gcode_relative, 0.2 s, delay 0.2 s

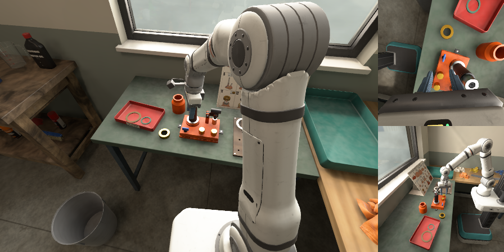R 529 191 168, -2 8 -100, 97 25 0, 40. Base. Camera 1 156 684, 65 5 -75, 8 -100 0

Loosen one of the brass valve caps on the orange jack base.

G91 G1 X2.1 Y-16.0 Z-37.7 A-1.2 B0.2 C-10.7 S40.5
